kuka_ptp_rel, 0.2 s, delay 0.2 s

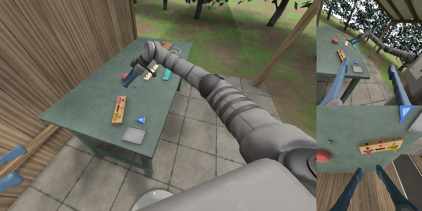R joints 73 20 -61 60 -111 81 112, 719 -23 186, 18 64 -75, -97 26 -2, 44. L joints -28 29 52 133 -81 94 -61, 307 303 287, 48 -87 -7, -81 -47 36, 124. Camera 95 -24 625, 64 -21 -74, -31 -95 0

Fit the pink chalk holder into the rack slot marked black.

END
